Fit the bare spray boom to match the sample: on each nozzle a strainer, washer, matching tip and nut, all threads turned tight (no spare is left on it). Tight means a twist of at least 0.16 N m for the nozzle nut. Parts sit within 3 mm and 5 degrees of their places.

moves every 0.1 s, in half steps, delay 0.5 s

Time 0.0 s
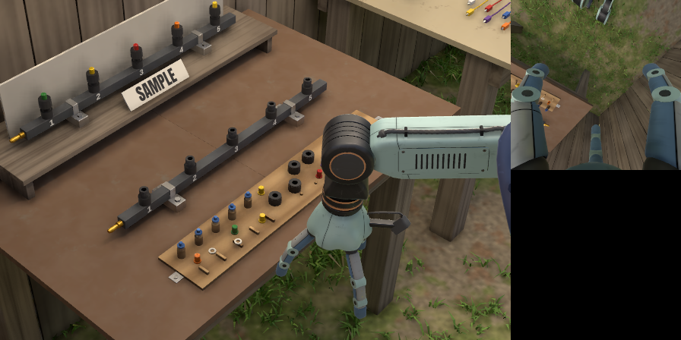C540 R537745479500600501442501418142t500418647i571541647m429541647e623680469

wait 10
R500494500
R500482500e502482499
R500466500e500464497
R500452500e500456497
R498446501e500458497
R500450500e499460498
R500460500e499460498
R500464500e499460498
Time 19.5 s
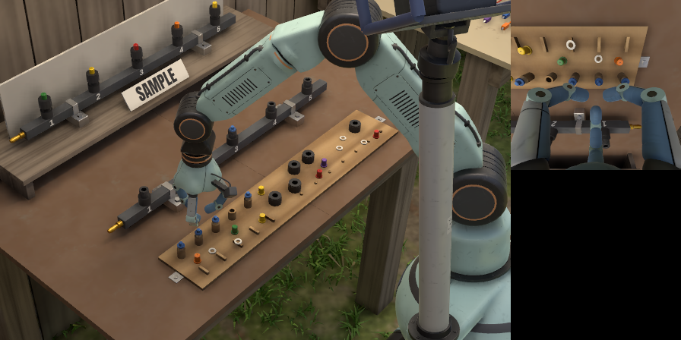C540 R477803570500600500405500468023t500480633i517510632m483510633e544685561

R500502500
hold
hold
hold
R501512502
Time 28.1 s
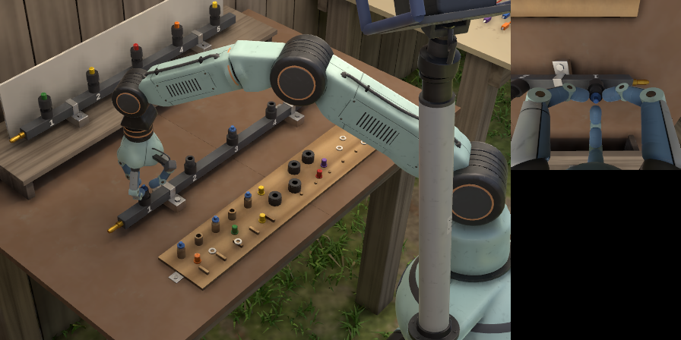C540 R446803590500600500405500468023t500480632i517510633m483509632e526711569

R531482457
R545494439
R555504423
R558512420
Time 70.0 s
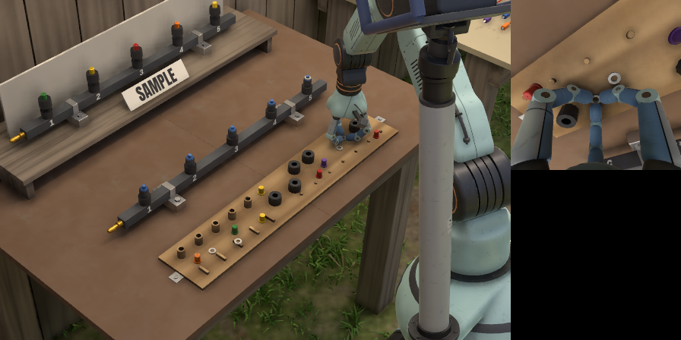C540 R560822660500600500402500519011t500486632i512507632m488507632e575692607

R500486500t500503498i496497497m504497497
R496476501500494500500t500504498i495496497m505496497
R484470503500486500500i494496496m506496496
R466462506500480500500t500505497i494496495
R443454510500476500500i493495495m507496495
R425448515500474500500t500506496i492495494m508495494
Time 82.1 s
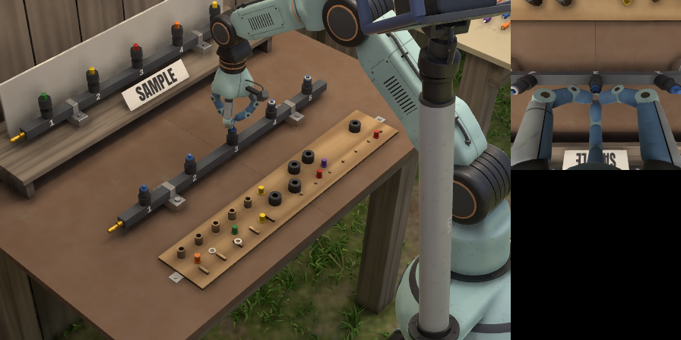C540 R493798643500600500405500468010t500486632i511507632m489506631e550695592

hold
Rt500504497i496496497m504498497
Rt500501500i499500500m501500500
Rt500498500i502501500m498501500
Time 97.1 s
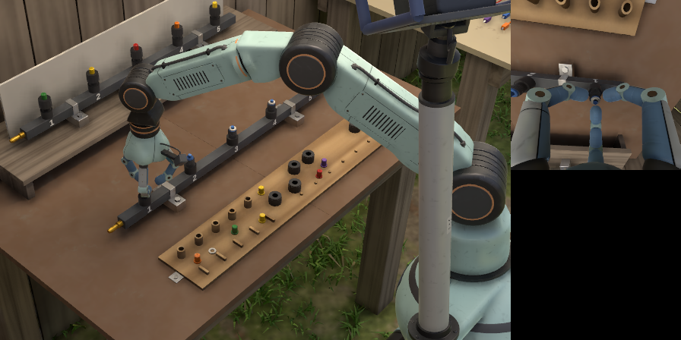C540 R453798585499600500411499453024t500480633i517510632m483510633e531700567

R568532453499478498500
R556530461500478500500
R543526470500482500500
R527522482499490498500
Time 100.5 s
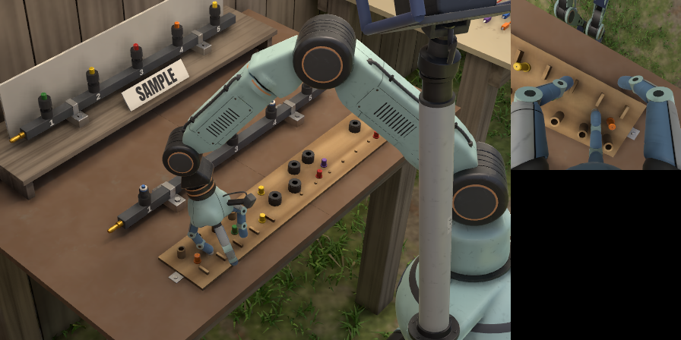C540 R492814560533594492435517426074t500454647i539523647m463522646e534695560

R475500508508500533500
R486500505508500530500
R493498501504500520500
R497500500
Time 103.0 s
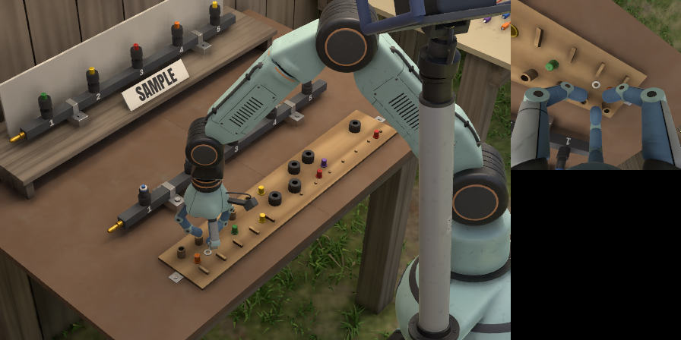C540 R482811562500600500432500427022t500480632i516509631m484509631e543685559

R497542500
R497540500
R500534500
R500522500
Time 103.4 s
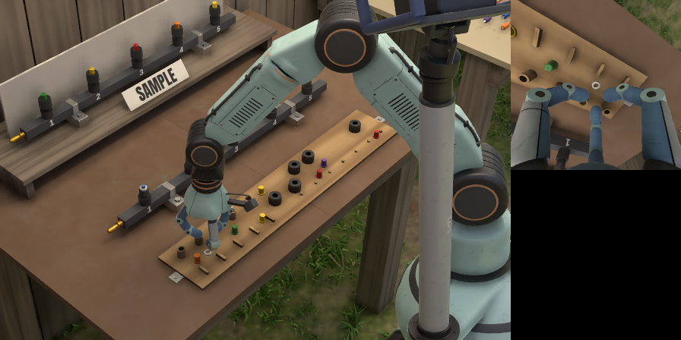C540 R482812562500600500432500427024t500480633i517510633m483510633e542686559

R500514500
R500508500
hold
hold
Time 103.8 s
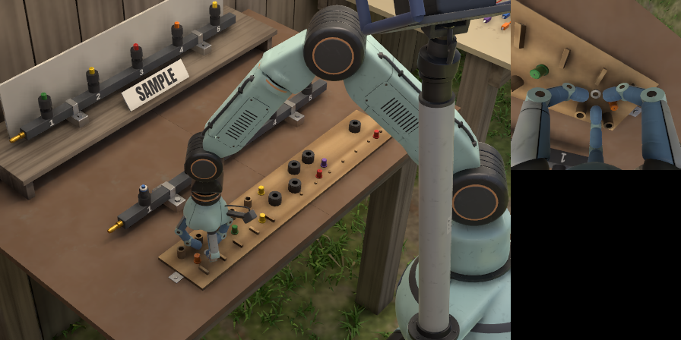C540 R482821562500600500432500427024t500480633i517510633m483510633e537691559

Rt500505500i496498500m504497500
hold
Ri496498500
Rt500504500i496498500m504498500
Rt500501499i497498498m503498498
Rt500507495i489494492m511494492
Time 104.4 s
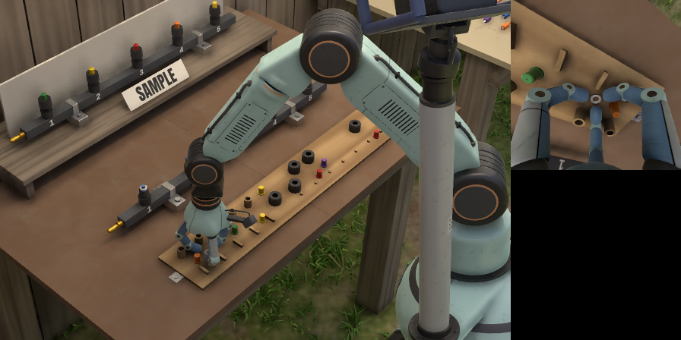C540 R482822562500600500432500427023t500480632i517510632m483510632e536692560

Rt500509494i487493490m513493490
Rt500507496i490494494m510494494
R500500500i490494493m510494493
R500496500t500508495i489493492m511493492
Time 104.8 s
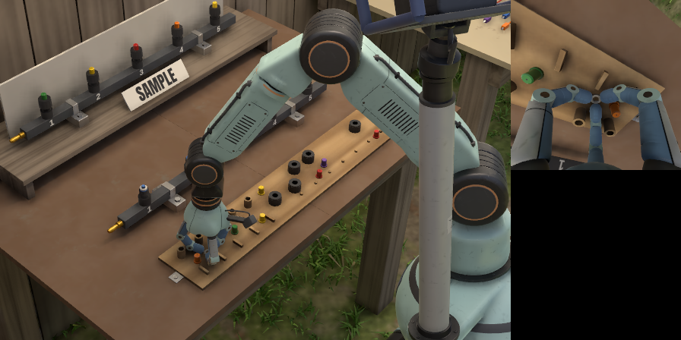C540 R482822562500600500432500427013t500486632i513507632m487507632e536692560

R500490500
R500484500t500509494i488493491m512493491
R500476503500504500500
R499468508500512500500i489493491m511493491
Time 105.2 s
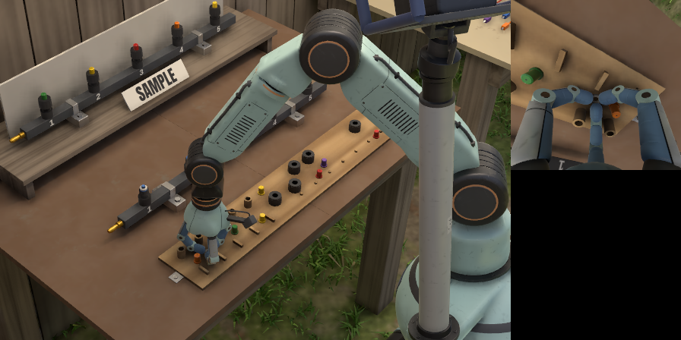C540 R482823562500600500432500427010t500487631i511507631m489507631e536692560

R496458525500518500500t500508495i489493492m510493492
R488448547500520500500i490494492
R484448567499518498500i490494493m510494493
R479452582500518500500t500507495m509494493
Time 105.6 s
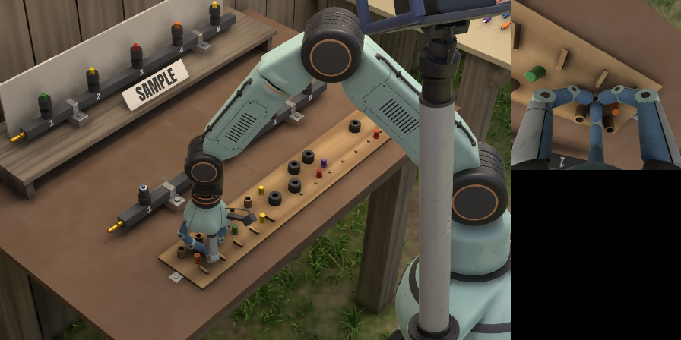C540 R482820562500600500432500427010t500487631i511507631m489506631e538690559

R477458589502518499500i491494493
R478464594502520499500
R478468594500520500500
R480468592500518500500t500507496i492494494m508494494
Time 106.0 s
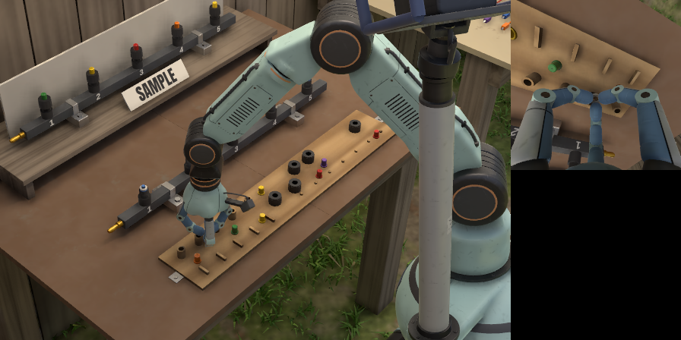C540 R480810570500600500423500436010t500486632i511507631m489506631e542687563

R480470592500518500500
R480474587501520502500
R482480574503518500500
R486486557502516499500
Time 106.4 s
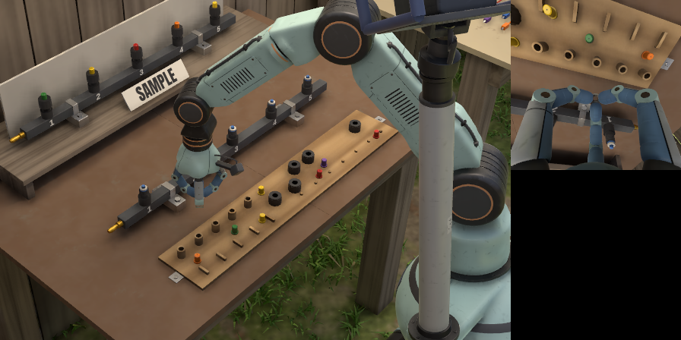C540 R476802589500600500415500448010t500486632i511506632m489506632e543688570

R489494542500514500500
R494504527t500506495i493495494m507495494
R496506514t500506496m507495495
Ri493495495
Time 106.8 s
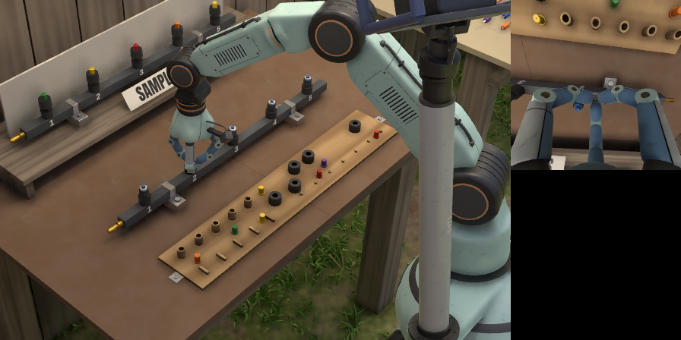C540 R472795608500600499408500461010t500486632i511506632m489506632e542693577

R500502500
hold
R500502500
hold
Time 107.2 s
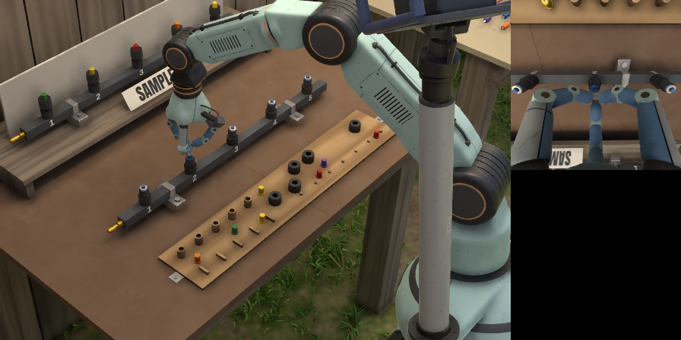C540 R470795616500600499405500468010t500486632i511506632m489506632e540697580

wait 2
R499510498
R499520498
R499524498
R502524499
R502522499
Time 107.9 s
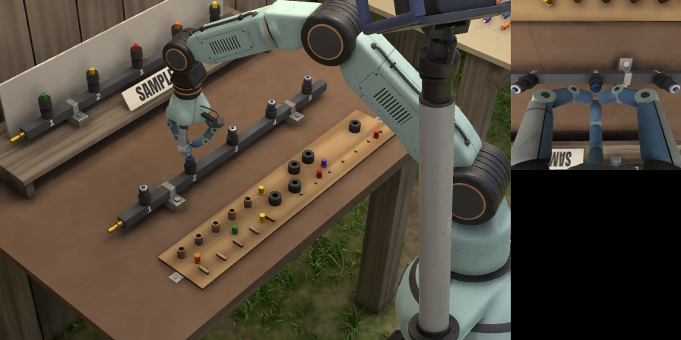C540 R470795616500600500405500468010t500486632i511506632m489506632e540697580

R500516500m506494495
R500510500
hold
hold
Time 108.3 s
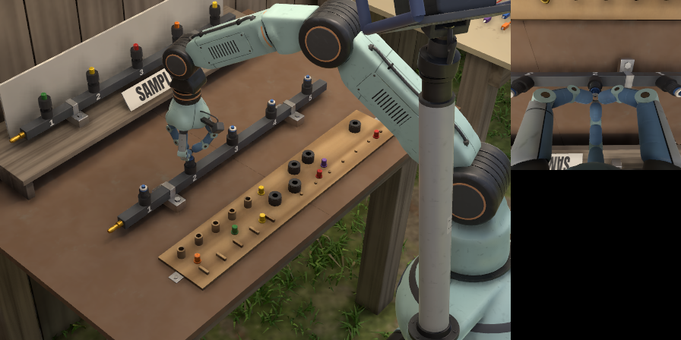C540 R470800616500600500405500468010t500486632i511506632m489506632e539699581

Rt500505497i495496497m504496497
Rt500502499i498499499m502499499
Rt500499500i501501500m499500500
Rt500496500i503502500m497502500
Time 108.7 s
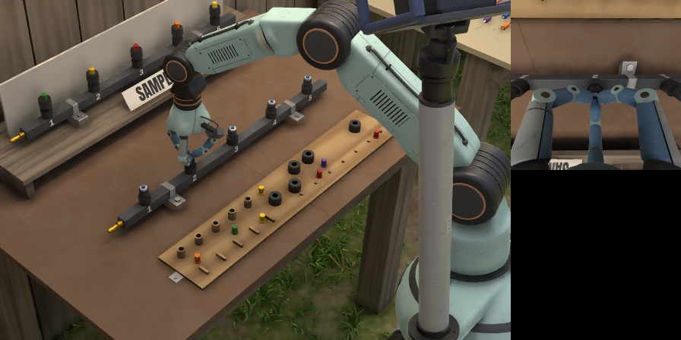C540 R470802616500600500405500468010t500486632i511506632m489505631e538699581

Rt500494500i505503500m495503500
hold
hold
Ri502501500
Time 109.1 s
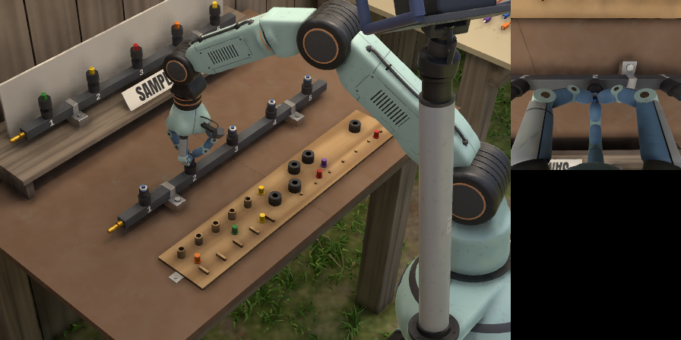C540 R470802616500600500405500468010t500486632i511506632m489506631e538699581

Rm499501501
R500494500i501501501m499501501
R500484500
R500468500
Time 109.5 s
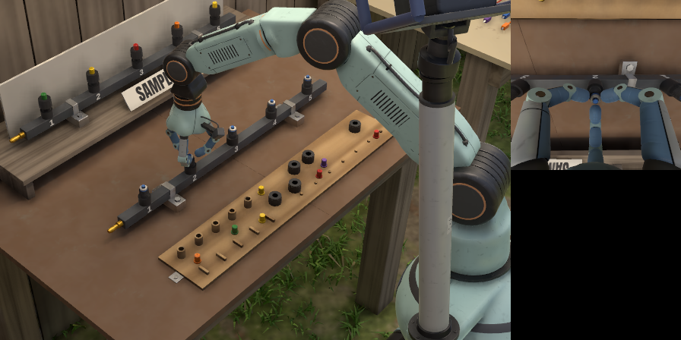C540 R470802616500600500405500468021t500480632i516509632m484508632e538699581

R500456500
R500456500
R500462500
R500478500
hold
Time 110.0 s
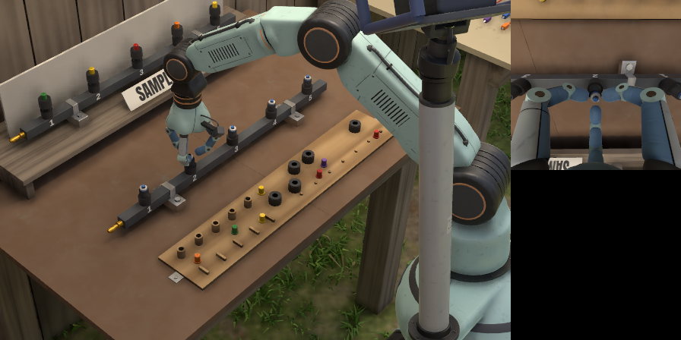C540 R470800616500600500405500468023t500480632i517509632m483509632e539699581

hold
hold
Rt500498503i502502502m498502503
Rt500485511i514508511m486508511
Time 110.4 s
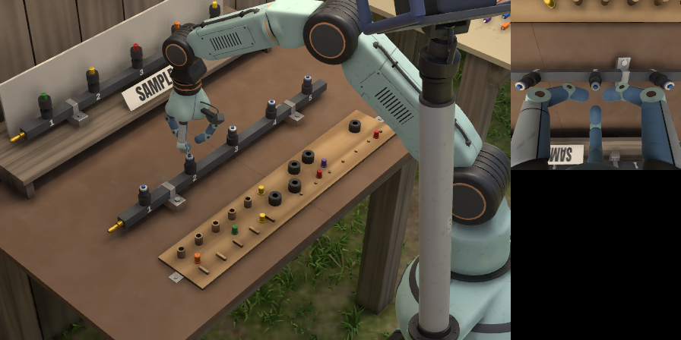C540 R470792616500600500405500468023t500480632i517510633m483509632e541695580

Rt500464516i533519516m467520516
Rt500447512i547527512m453527512
Rt500454504i541524503m458524503
Rt500471498
Ri511506497m489506497
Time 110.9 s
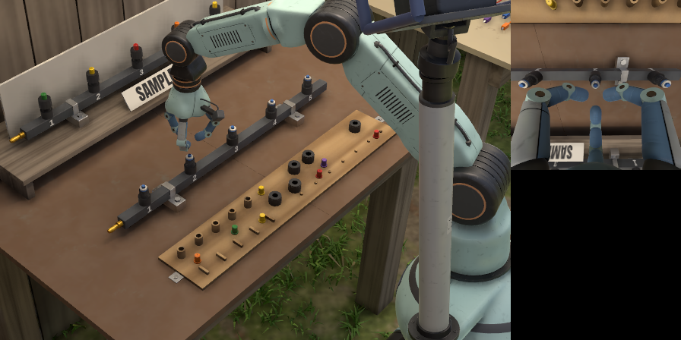C540 R470791616500600500405500468025t500479634i518510634m482510634e541695580

hold
hold
R505500496500510500500t500512500i490494500m511494500
R510502494500520500500t500513500m511494500
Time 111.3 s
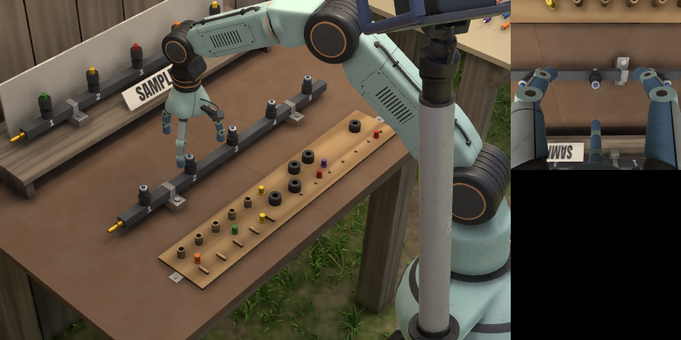C540 R470791616500600500405500468140t500422648i567539648m432539648e541695580

R518506487500524500500i490495500m510495500
R527510482500524500500t500507499i491495499m509495499
R534514475500522500500t500505500i490495500m510494500
R543516470500524500500t500505500i490494500m510494500
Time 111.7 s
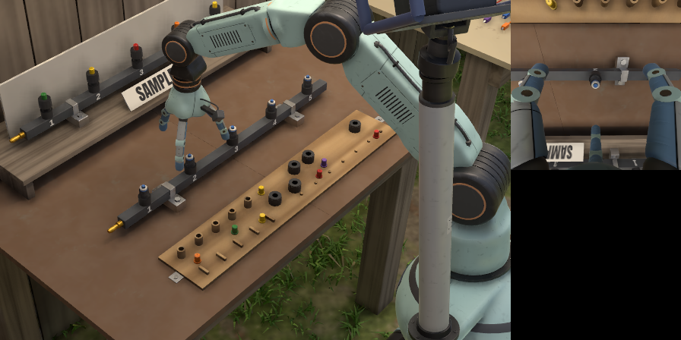C540 R470791616500600500404500470142t500420647i569540647m431540647e542695579

R549520465500524500500t500506500i490494500m511494500
R551520464500524500500t500507500i490494500m510494500
R553522464499524498500t500508500i490494500m510494500
R553522464499522498500t500508500i490494500m510494500
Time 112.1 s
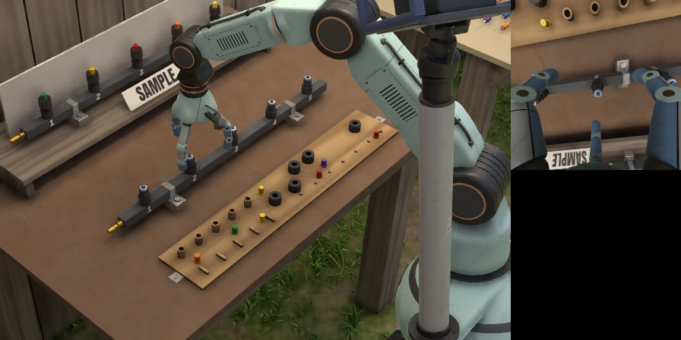C540 R474792613500600500401500486116t500433647i557533647m443533647e544692578

R553522464499522498500t500509500i490494500m510494500
R553522464500524497500t500509500i490494500m510494500
R551522464502524499500t500509500i489494500m510494500
R549522465500524500500t500511500i489494500m511494500
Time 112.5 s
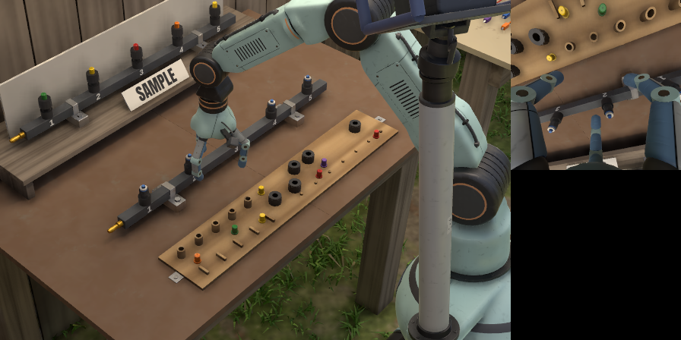C540 R485796605499600500400499504092t500440647i545526647m456526647e549685575

R546522468499524498500t500512500i489494500m511494500
R542520472499524498500t500512500i489494500m511494500
R536520474500524500500t500513500i495497500m505497500
R530516479500522500500t500513500i495497500m505497500
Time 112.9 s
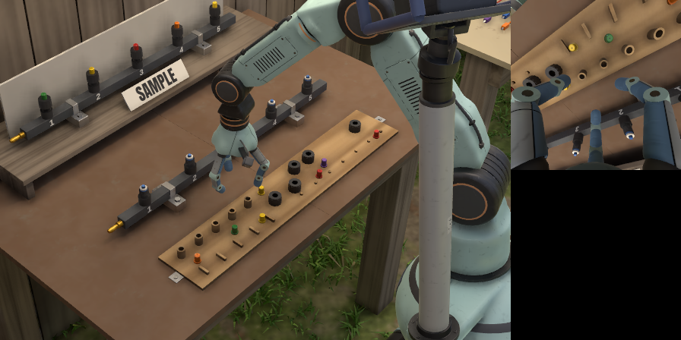C540 R498802596500600501403500523065t500452647i532518647m468518647e555679571

R524514485500516500500t500513500
R516514488500510500500t500506498i490494496m510494496
R508512493t500505500i498499500m501499500
R505510496499502498500t500502500
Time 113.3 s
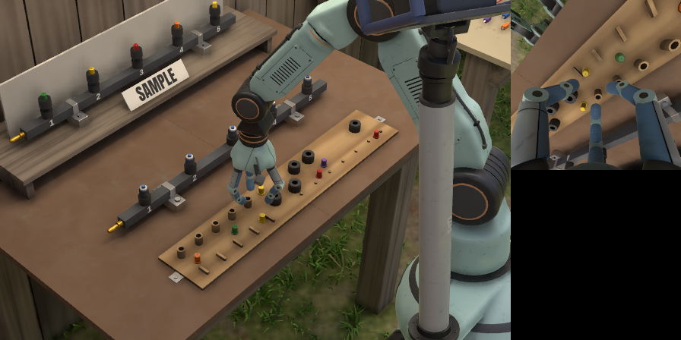C540 R507807590500600500409500541037t500467647i520512647m480512647e558677569

R502506499
hold
R500502500
Ri501500500
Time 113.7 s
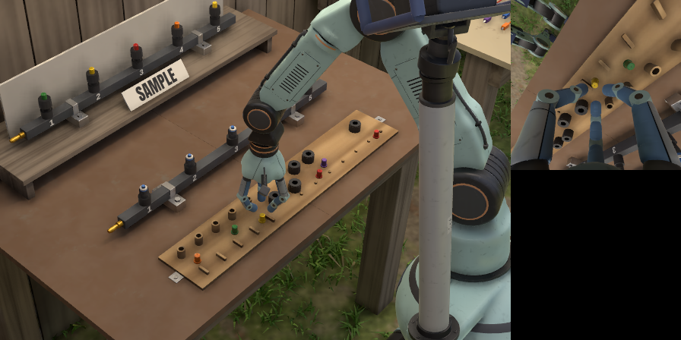C540 R510809587500600501412500548021t500478646i515509645m485508645e559676568

hold
hold
R498508501
R500516500
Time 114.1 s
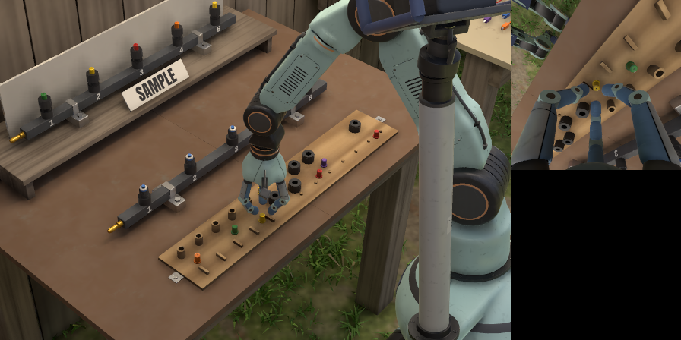C540 R511810587500600500413500549023t500480647i517510647m483510647e558677569

R499524498
R499528498
R500522500
R500514500
R500508500
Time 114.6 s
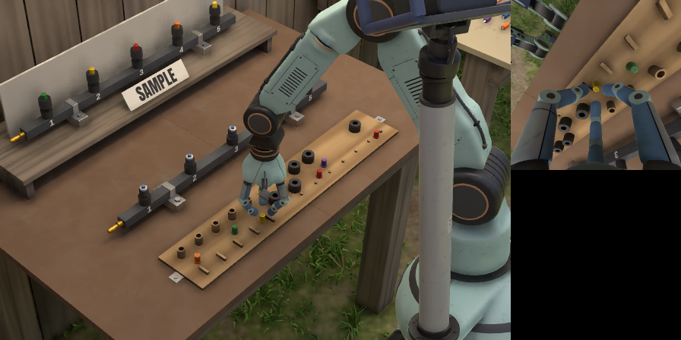C540 R511812587500600500413500549024t500480647i517510647m483510647e557678569

hold
hold
hold
Rt500505500i495497500m505497500
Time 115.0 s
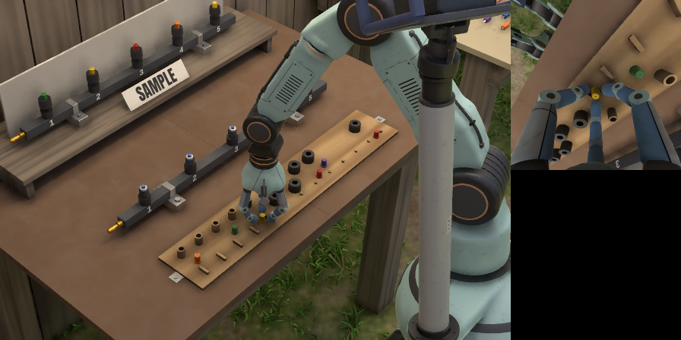C540 R511817587500600500413500549024t500480647i517510647m483510647e553680571

hold
Rt500505500i495497500m505497500
Rt500505500i495497500m505497500
Rt500505500i495497500m505497500
Rt500505500i495497500m505497500
Rt500502499i496498498m504498498
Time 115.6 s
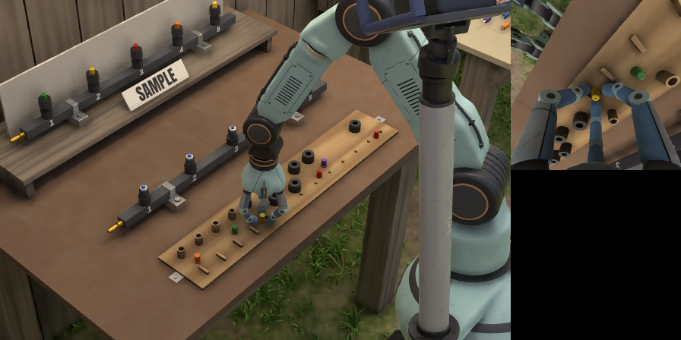C540 R510817587500600500413500549020t500482647i516509647m484509647e553681571

Rt500506496i491495494m509495494
Rt500510494i486492490m514492490
Rt500511494i485492491m514491491
R500498500i486492491
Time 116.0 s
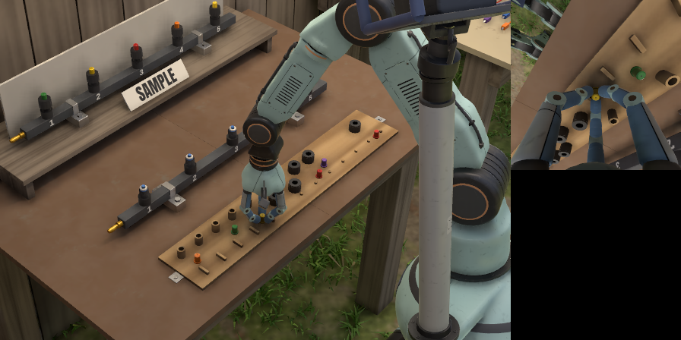C540 R510817587500600500413500549010t500487647i511506648m489506648e553680571

R500496500m513492492
R500490500
R500486500
R495478504500494500500
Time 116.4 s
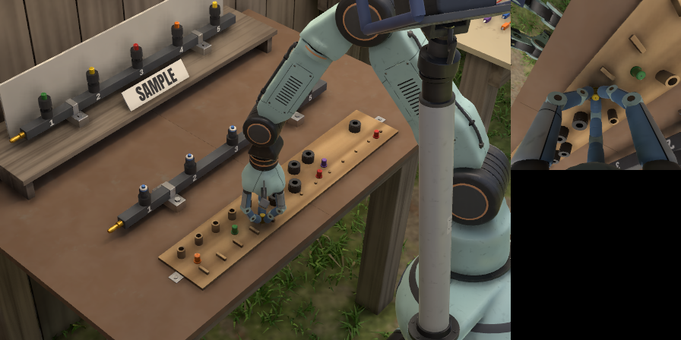C540 R510817587500600500413500549007t500488646i510505647m490506647e553680571

R485470510500484500500
R467460523500478500500
R448454538500476500500
R432450549500476500500
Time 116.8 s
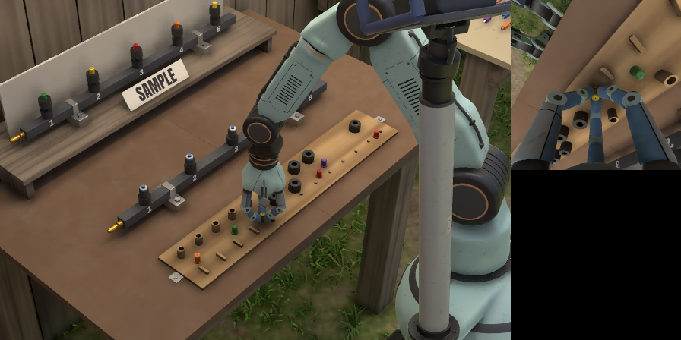C540 R510816587500600500413500549007t500488646i510505646m490505647e554679570

R426450555500476500500
R421452556500476500500
R421454556500476500500
R423456555501476502500
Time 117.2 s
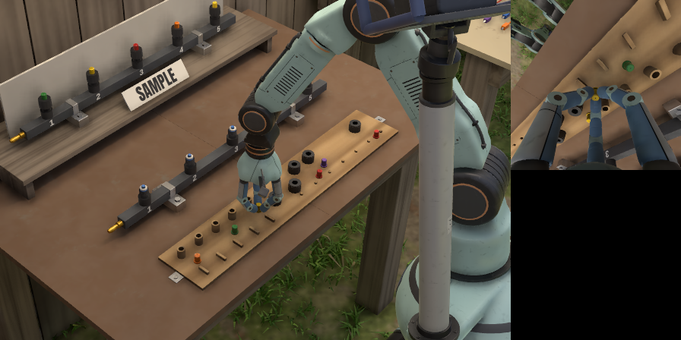C540 R505808590500600500407500538007t500488646i510505646m490505647e556678570

R427460553501476502500
R436468545500476500500
R447476536500476500500
R460486527501482502500
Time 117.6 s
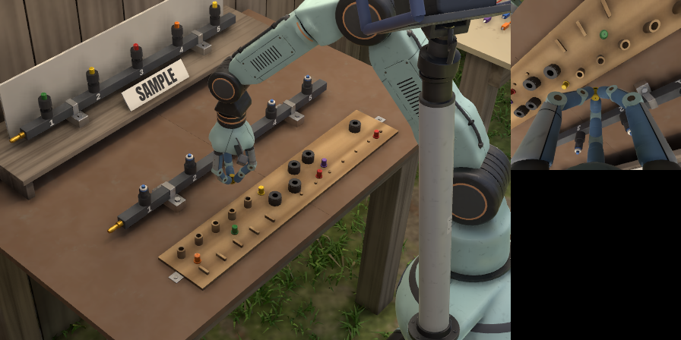C540 R489798602501600500402501520007t500488646i510505646m490505647e551683574

R478498517
R489504509
R495506504
hold
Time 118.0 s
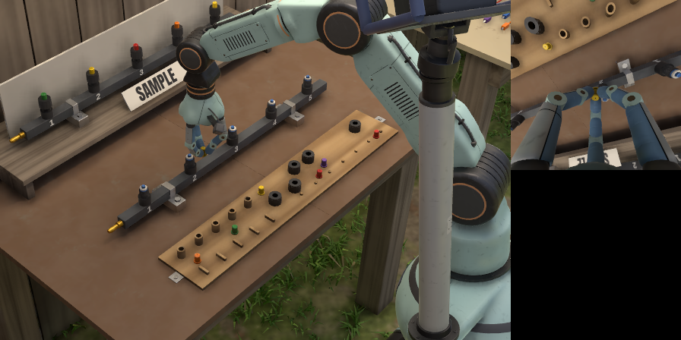C540 R476790612501600500400501505007t500488646i510505646m490505647e545690577

hold
hold
hold
R500502500
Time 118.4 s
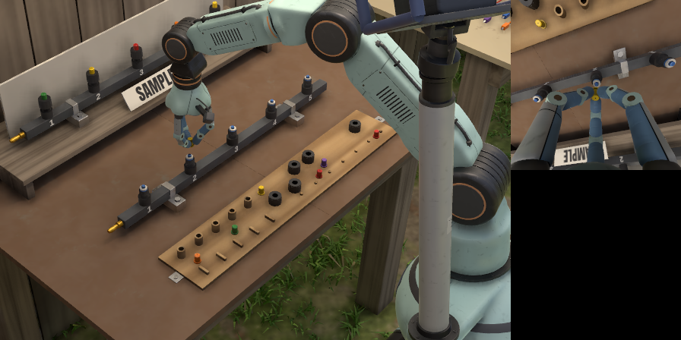C540 R470789616500600500400500497007t500488646i510505646m490505647e541695579

hold
hold
hold
R499508498
R499518498
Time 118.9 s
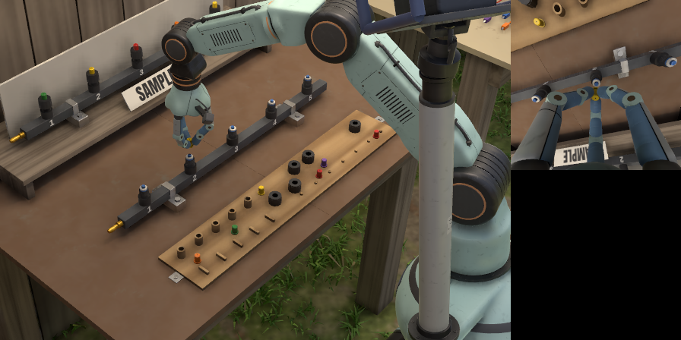C540 R470790617500600500400500497007t500488646i510505646m490505647e541695579

R499526498
R497528500
R499524498
R500518500
hold
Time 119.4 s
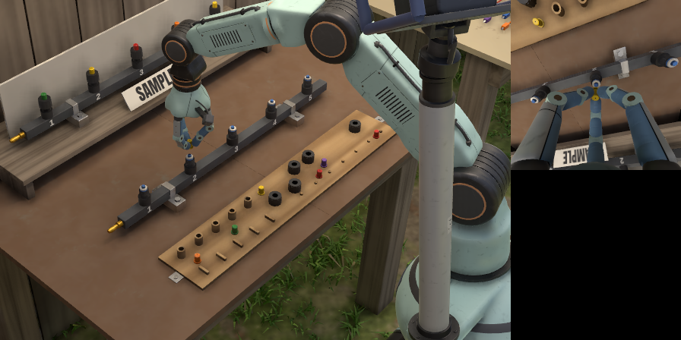C540 R470792616500600500400500497007t500488646i510505646m490505647e541695580

Ri487492492m512491492
R500500500
hold
Rt500508496i490494494m510494494
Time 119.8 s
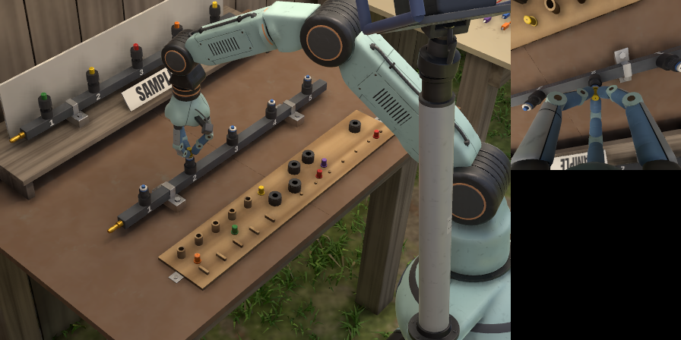C540 R469796616500600500400500497007t500488646i510505646m490505646e540697580

Rt500503498i497498498m503498498
Rt500499500i501501500m499501500
Rt500497500i503502500m497501500
Rt500495500i504502500m496502500
